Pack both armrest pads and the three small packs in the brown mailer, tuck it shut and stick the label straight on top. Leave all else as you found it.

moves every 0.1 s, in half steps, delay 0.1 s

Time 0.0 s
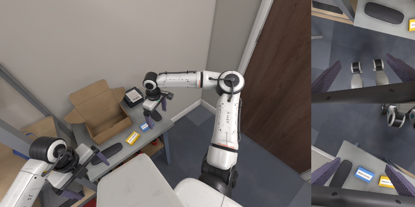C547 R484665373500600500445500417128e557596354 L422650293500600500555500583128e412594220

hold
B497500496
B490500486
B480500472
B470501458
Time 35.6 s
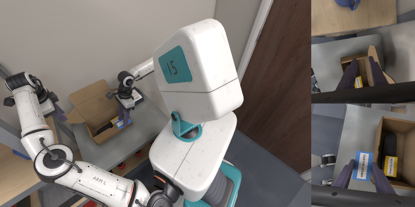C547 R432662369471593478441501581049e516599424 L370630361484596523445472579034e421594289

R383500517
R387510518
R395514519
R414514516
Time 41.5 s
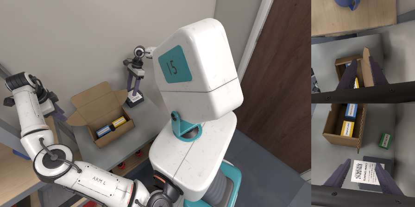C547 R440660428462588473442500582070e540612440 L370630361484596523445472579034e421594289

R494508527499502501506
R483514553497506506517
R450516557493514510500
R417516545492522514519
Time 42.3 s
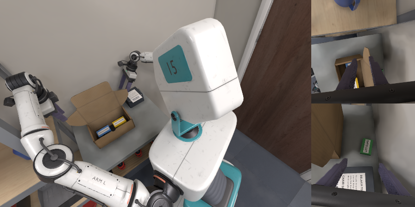C547 R419667436447581475458500591089e529619439 L370630361484596523445472579034e421594289

R473516483
hold
R499500499
Re501492499
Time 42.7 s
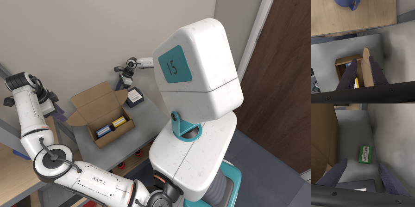C547 R412671432443579476462500592089e525621438 L370630361484596523445472579034e421594289

hold
hold
R487518493
R473536488
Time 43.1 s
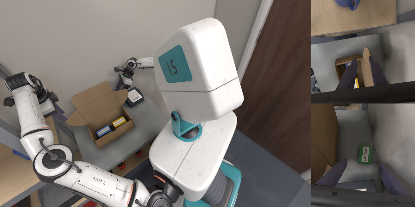C547 R412671432443579476462500592089e525620438 L370630361484596523445472579034e421594289

R463552484
R460558484
R458556483
R463550484
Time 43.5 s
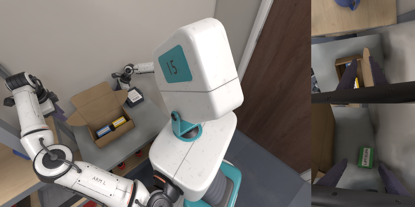C547 R405681429443579476461500592089e518625435 L370630361484596523445472579034e421594288

R470540488
R480528492
R490514496
hold
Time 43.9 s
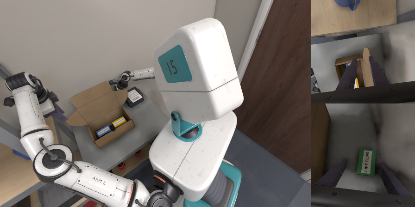C547 R398691426443579476461500592089e511630431 L370630361484596523445472579034e421594289

hold
R500498500500500500460
R500500500500500500460
R500500500500500500460
hold
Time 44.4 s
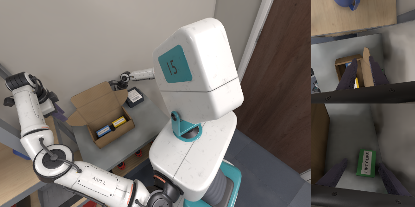C547 R398691426443579476462500592087e510631431 L370630361484596523445472579034e421594289

R500500500500500500469
hold
hold
hold
R500500500500500500496
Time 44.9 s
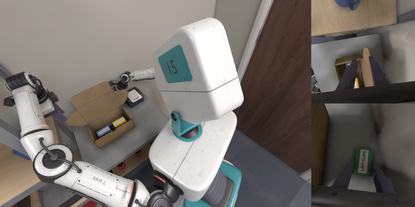C547 R398691426443579476462500592048e510631431 L370630361484596523445472579034e421594289

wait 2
R507478504
R517454511
R530436517500498500500
R542430523499496499500
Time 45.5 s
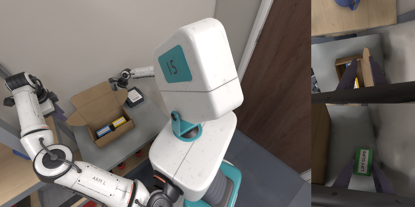C547 R400685427443579476461500592048e512628432 L370630361484596523445472579034e421594289

R549422527499494499500
R555416524500494500500
R557410518500494500500
R561406513e548456510
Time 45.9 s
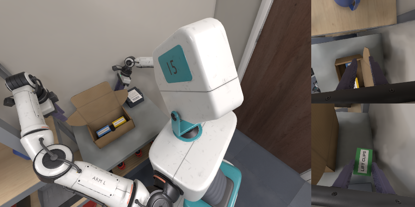C547 R411667433444578474458500591048e522621436 L370630361484596523445472579034e421594289

R564404508499494499500e550454505
R567406502
R565406495500494500500
R565406489500494500500
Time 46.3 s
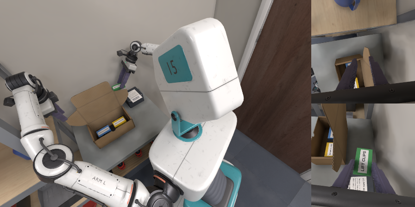C547 R426646434445578472455500589048e533612438 L370630361484596523445472579034e421594289

R566408482499494499500
R566410474500494497500
R565414460501494499500
R560424444500494500500
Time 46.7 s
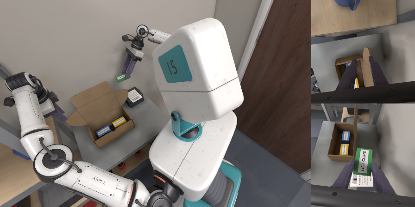C547 R440626429446579470451500587048e543605438 L370630361484596523445472579034e421594289

R548448422499494499500e535476492
R528478406499492499500e524482492
R500520404500492500500e506496497
R474556413500494500500e487506502
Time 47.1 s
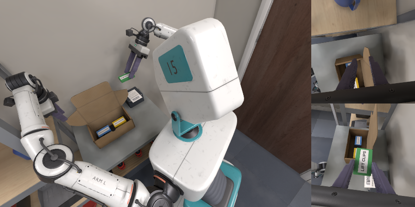C547 R449617411447579468447499585048e550600436 L370630361484596523445472579034e421594289

R458578428497496500500e473512505
R450586439497496500500e465516505
R445590451e456518503
R442590457500498500500e453520500
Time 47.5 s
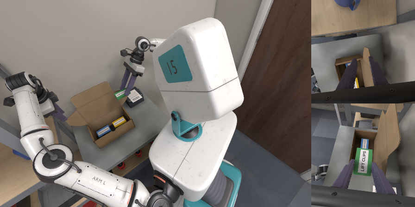C547 R440634396449579466445500583048e545602437 L370630361484596523445472579034e421594289

R445586462e450520497
R449582469500498503500e452520496
R452574475500498503500
R457566479500498500500
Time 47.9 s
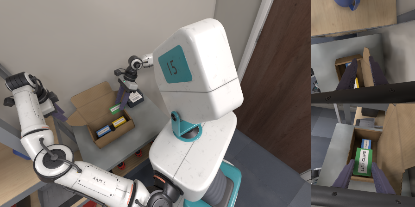C547 R428653388449579465443500582048e534606436 L370630361484596523445472579034e421594289

R463554484
R473544488
R484524493
hold
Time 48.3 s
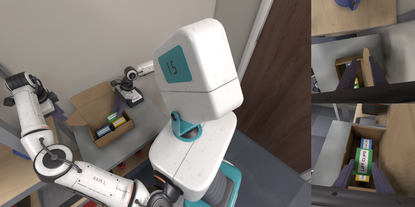C547 R421664385450579465443500582048e525610435 L370630361484596523445472579034e421594289

R500500500
hold
R500504500
R500522500
R501542501500498500500
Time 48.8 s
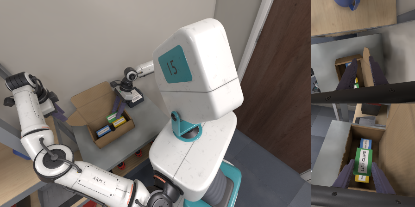C547 R420664385450579465443500582048e525611435 L370630361484596523445472579034e421594289

R500556503
R500558500
R501546499
R500530500500500500514
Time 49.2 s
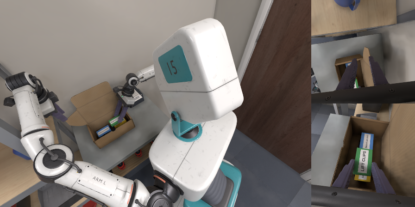C547 R420675385450579464442500581048e524616436 L370630361484596523445472579034e421594289

R499516501
hold
hold
hold
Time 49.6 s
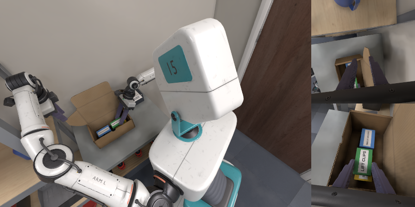C547 R420680385450579464442500581054e523618436 L370630361484596523445472579034e421594289

hold
hold
hold
R500470500e506480497
R504440501500500500496
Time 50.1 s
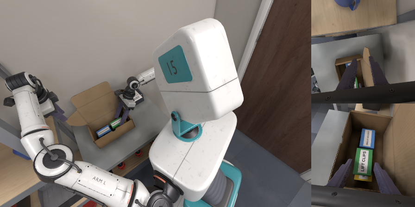C547 R420679385450579464442500581062e523618436 L370630361484596523445472579034e421594289

R519420504
R540418510500500500486
R567426525
R588442541500500500483
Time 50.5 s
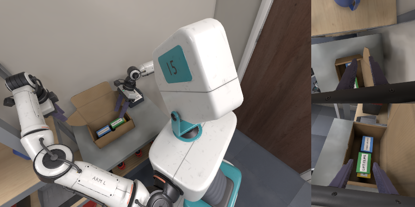C547 R426662387450579464442500582048e529611436 L370630361484596523445472579034e421594289

R594454560
R588462576499500499495e597512516
R574466591e584514510
R556472601
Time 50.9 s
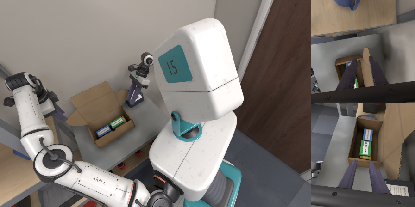C547 R446652401449578465443500582034e550611441 L370630361484596523445472579034e421594289

R513476603
R471478590
R445482556
R444488522
